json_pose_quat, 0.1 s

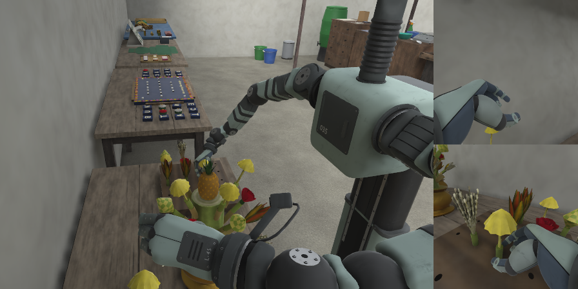R 368 -453 765, -3 68 -73, 100 4 0, 16, tips 13 19 104, 13 59 105, 6 36 62, -9 34 55. L 610 292 1213, 27 -82 -50, -87 2 -50, 16, tips 13 -19 104, 13 -59 105, 6 -36 62, -9 -33 55. Base. Camera 626 618 1513, -25 -85 -47, -96 26 3
{"right": {"position": [0.368, -0.453, 0.765], "rotation": [0.268, -0.643, -0.671, -0.253], "gripper": 0.016, "thumb": [0.013, 0.019, 0.104], "index": [0.013, 0.059, 0.105], "middle": [0.006, 0.036, 0.062], "ring": [-0.009, 0.034, 0.055]}, "left": {"position": [0.610, 0.292, 1.213], "rotation": [0.157, 0.516, -0.696, 0.474], "gripper": 0.016, "thumb": [0.013, -0.019, 0.104], "index": [0.013, -0.059, 0.105], "middle": [0.006, -0.036, 0.062], "ring": [-0.009, -0.033, 0.055]}, "base": [0.000, 0.000, 0.000]}

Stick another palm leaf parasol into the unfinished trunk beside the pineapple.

{"right": {"position": [0.368, -0.452, 0.765], "gripper": 0.017}, "left": {"index": [0.013, -0.060, 0.105], "middle": [0.005, -0.037, 0.062]}}
